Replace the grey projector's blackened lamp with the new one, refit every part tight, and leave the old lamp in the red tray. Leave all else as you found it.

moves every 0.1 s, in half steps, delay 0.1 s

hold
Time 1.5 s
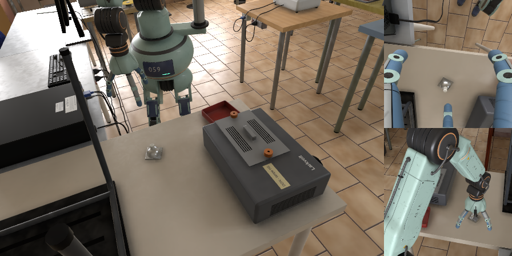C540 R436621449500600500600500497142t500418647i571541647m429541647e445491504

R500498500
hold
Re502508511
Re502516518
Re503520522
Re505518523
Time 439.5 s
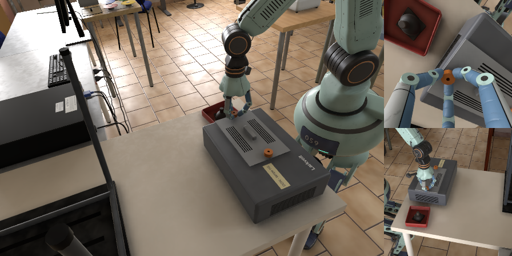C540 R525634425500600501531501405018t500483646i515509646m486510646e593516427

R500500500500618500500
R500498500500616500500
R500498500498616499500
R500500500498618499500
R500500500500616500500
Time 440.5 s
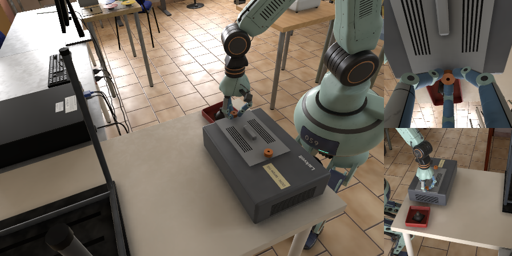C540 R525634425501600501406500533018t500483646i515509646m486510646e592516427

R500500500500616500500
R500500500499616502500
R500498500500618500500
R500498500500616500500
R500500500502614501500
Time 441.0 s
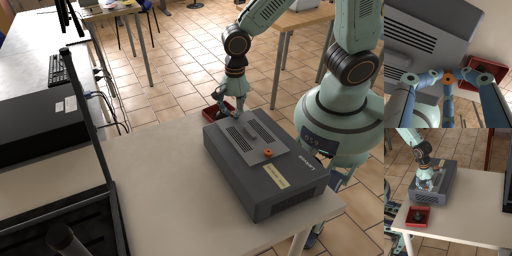C540 R525634425500600500487500599018t500483646i515509646m485509646e592516427

R500500500502610501500
R500498500500602500500
R500498500500580500500
R500500500500556500500
R500500500500530500500
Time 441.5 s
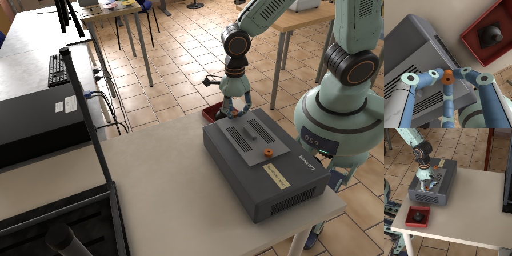C540 R525634425500600501574499567018t500483646i515509646m485509646e593516427

R500498500500510500500
hold
hold
R500500500500494500500t500507497i492494496m508493496
R500500500500484500500t500501500i499500500m501500500
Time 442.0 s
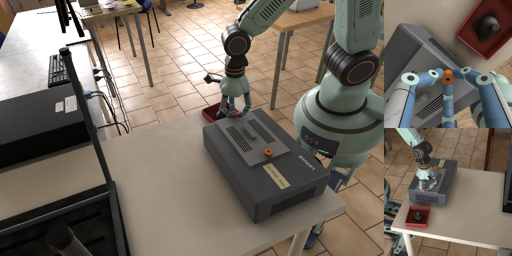C540 R525634425500600500582499557018t500483646i515509646m485509646e593516427

R500498500500460500500t500498500i502501500m498501500
R500500500500432500500t500496500i504502500m497502500
R500500500500408500500
R500500500500392500500
R500500500500384500500t500499500
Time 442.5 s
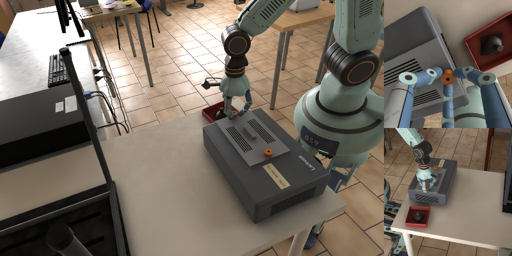C540 R525634425500600500546499589025t500479647i518511646m482510646e593516427

R500500500500386500500t500499500m499501500
R500500500500384500500t500499500
R500500500500384500500t500499500i501500500m499501500
R500500500500382500500t500499500
R500500500500384500500i501500501
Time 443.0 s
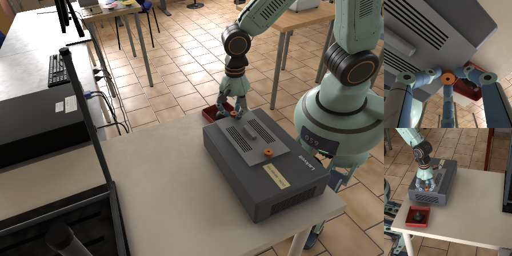C540 R525634425500600501441500581028t500478647i519511646m481511646e593516427

R500500500500386500500
R500500500500384500500
R500500500500382500500
R500500500500384500500
R500500500500384500500
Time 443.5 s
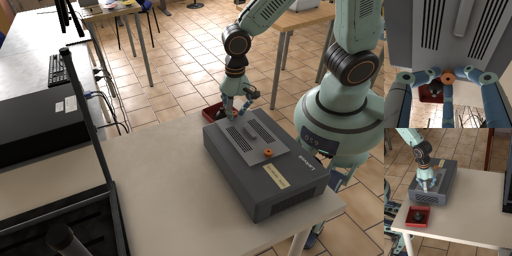C540 R525634425500600500401500483030t500477647i520512647m481512646e593516427

R500500500500384500500
R500500500502384501500
R500500500502384501500
R500500500500386500500
R500500500501384498500
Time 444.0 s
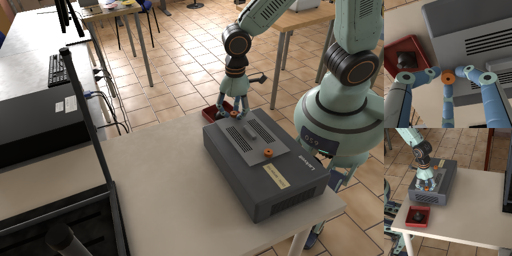C540 R525634425500600501471500404030t500477647i520512647m481512646e593516427

R500500500500382500500
R500500500500384500500
R500500500500386500500
R500500500500392500500t500505500i495497500m504497500
R500500500500414500500
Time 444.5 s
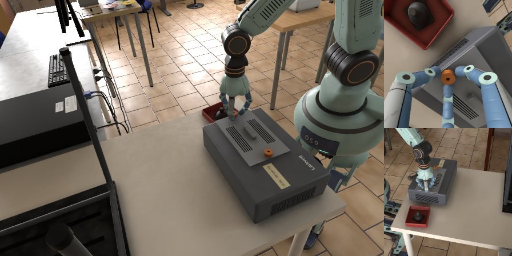C540 R525634425500600500572500431030t500477647i520512647m480512646e593516427

R500500500500444500500t500505500i495497500
R500500500500468500500t500505500i495497499m504497500
Rt500503499i496497498m504498499
R500500500500504500500t500508496i489493494m511495494
R500502500500520500500t500513493i482489489m518491489
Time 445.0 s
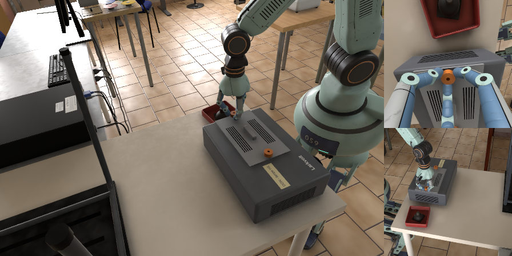C540 R525634425501600500596500473021t500482647i516509647m483509647e593516427

R500500500500548500500t500515492i481488488m520491488
R502500501500576500500t500514493m518491489
R502500501500596500500m518491490
R502498501500608500500
R502498501500616500500
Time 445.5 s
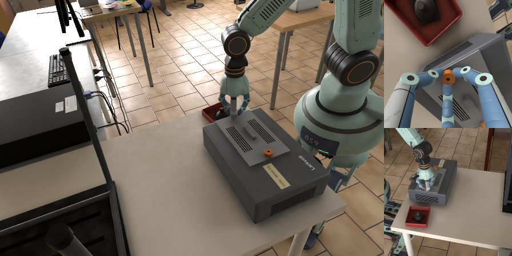C540 R525634425500600500568500427018t500483646i515508646m485508646e592516427

R500500500500618500500
R500500500500616500500
R502498501500614500500
R500498500500616500500
R500500500500616500500
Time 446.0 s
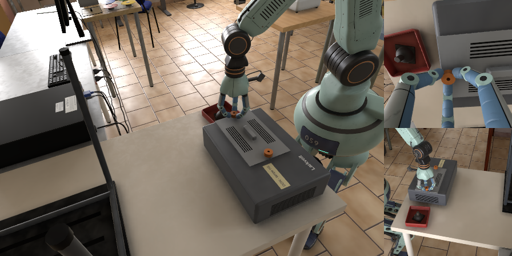C540 R525634425500600501465501406018t500483646i515508646m485508646e593516427

R500500500500616500500
R501498498500616500500
R500498500500616500500
R500500500500616500500i480490488
R500500500500616500500
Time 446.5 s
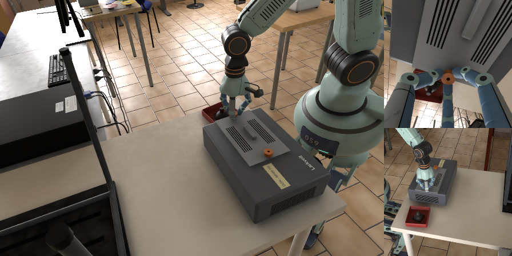C540 R526634425500600501401501489018t500483646i515508647m485508646e592516427

R500498500499616502500
R500498500499616502500
R500500500500614500500
R498500499500614500500
R498498499500616500500
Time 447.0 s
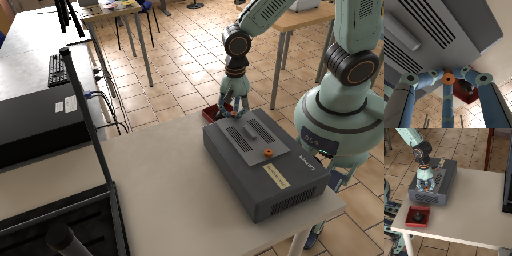C540 R526635425500600500446500584018t500483646i515508646m485508646e593516427

R500498500500618500500
R499500502500616500500
R499500502500610500500
R500498500500600500500
R500498500500580500500m518493490
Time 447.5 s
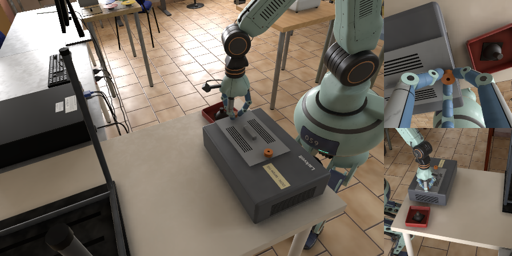C540 R526635425500600500549499587018t500483646i515508646m485508646e592516427

R499500502500558500500
R499498502500532500500
hold
hold
R502498501500492500500t500510495i485492492m514494493
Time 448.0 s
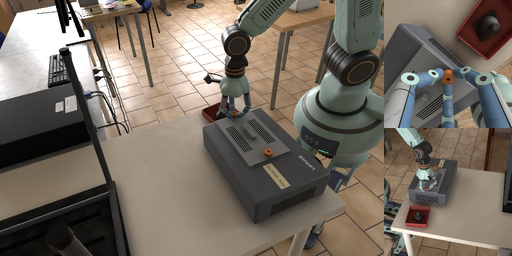C540 R525635425500600500583500556018t500483646i515508646m485508646e592516427

R502498501500482500500t500504499i495497498m505498498
R499498502500460500500t500499500i501500500m499501500
R499500502502434501500t500497500i503501500m498502500
R500500500502412501500t500496500i504502500m497503500
R500500500500394500500
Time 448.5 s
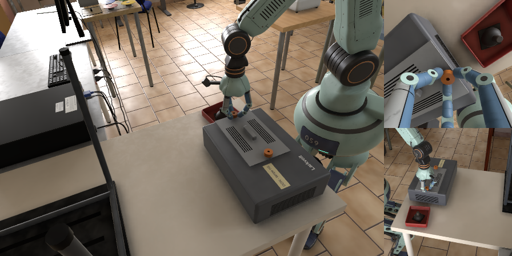C540 R525634425500600501563499578022t500481647i516509647m482509647e593516427

R500500500498388499500t500498500m499501500
R500500500500388500500m499501500
R500500500500386500500t500499500
R500500500500388500500
R500500500500388500500
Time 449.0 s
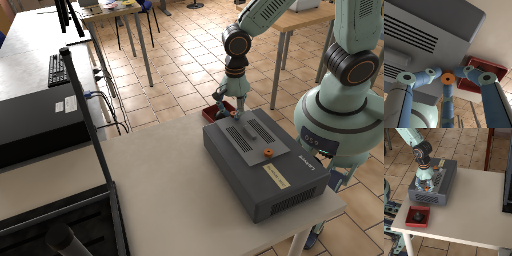C540 R525634425500600500463500593028t500478647i519511647m481511646e593516427

R500500500500386500500
R500500500500386500500
R500500500500388500500
R500500500502388501500
R500500500502386501500
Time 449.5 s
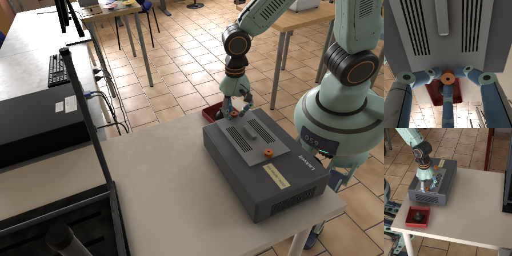C540 R525634425500600500401500512029t500477647i519511647m481511646e593516427

R500500500501386498500
R500500500501386498500
R500500500500388500500
R500500500500394500500t500505500i495497500m504498500
R500500500500416500500
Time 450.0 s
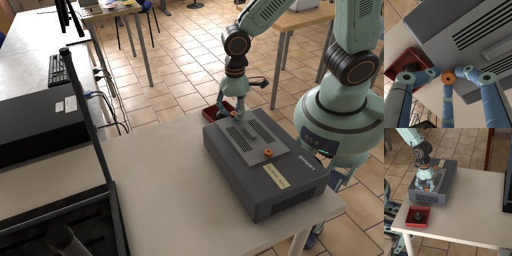C540 R525634425500600501442501418029t500477647i519511647m481511646e593516427

R500500500500442500500t500505500i495497500m504498500
R500500500500470500500t500501500i499499499m504498500
Rt500502500i497499499m501500500
R500500500500506500500t500507497i491494495m508496496
R500500500500518500500t500512495i485491492m513493493
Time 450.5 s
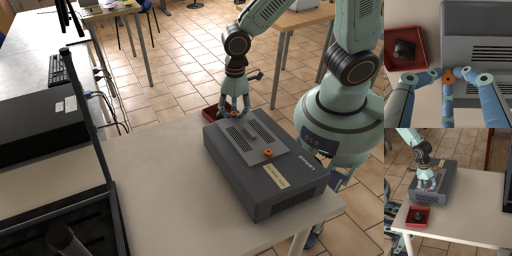C540 R525634425500600500486500401022t500481647i516509647m484509647e593516427

R500500500500546500500i485491492m513492493
R500500500500574500500t500511495
R500500500500594500500i485493492m512492493
R500500500500606500500t500512494i483492491m513492492
R500500500500612500500t500513493i482491490m515490491
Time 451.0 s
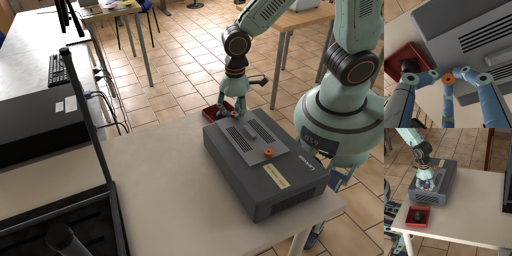C540 R526635425500600501438501422018t500483647i515508647m485509646e593516427

R500500500500614500500t500514493i480490489m517489490
R500498500500614500500t500515493
R500498500500614500500i479490488
R500500500500612500500
R499500502500614500500
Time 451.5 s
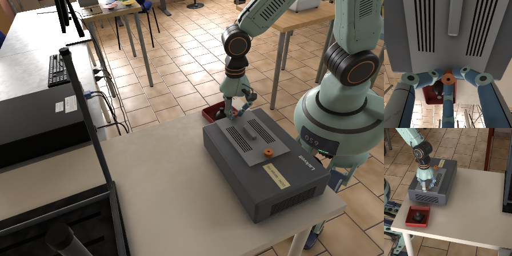C540 R526635425501600501402500517018t500483646i515508647m485509646e592516427

R499498502499614502500
R500498500500614500500
R500500500500614500500
R499500502500612500500
R499498502500612500500
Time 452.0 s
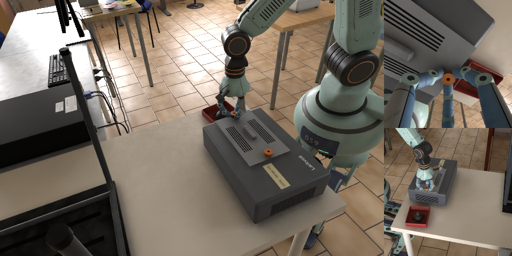C540 R525635425500600500469500595018t500483646i515508646m485509646e592516427

R500498500500612500500
R502500501502608501500
R502500501502598501500i480491489
R502498501500578500500
R502498501500556500500
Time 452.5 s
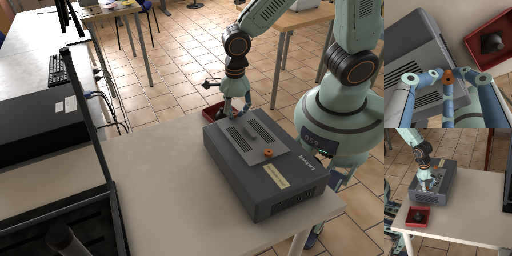C540 R525635425500600501565499576018t500483647i515508646m485509646e592516427

R502500501500530500500
hold
hold
R502500501500494500500t500512494i484494492m513492492
R502500501500484500500t500504498i495498498m505497498
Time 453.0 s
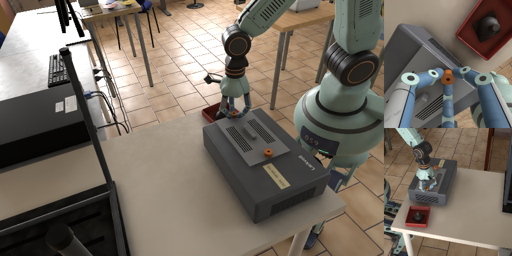C540 R525635425500600501583500556018t500483647i515508647m485508646e593516427

R502500501500462500500t500499500i501500500m499501500
R500500500501440498500t500497500i503501500m498502500
R500500500501418498500t500496500i504502500m497503500
R500500500500402500500
R500500500500396500500
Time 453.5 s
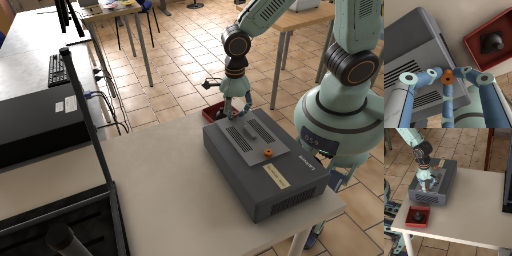C540 R526635425501600501550499587024t500480647i517510647m482510646e592516427

R500500500500396500500i502501500
R500500500500396500500
R500500500500394500500m499501500
R500500500500394500500
R500500500500394500500
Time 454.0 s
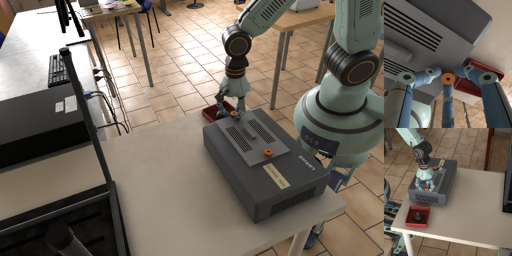C540 R526635425500600501454499589029t500478647i520511647m481511646e593516427

R500500500501398498500
R500500500501402498500t500506500i495497500m504498501
R500500500500422500500
R500500500500446500500i495497500m504498500
R500500500500470500500t500501500i495497500m505497500
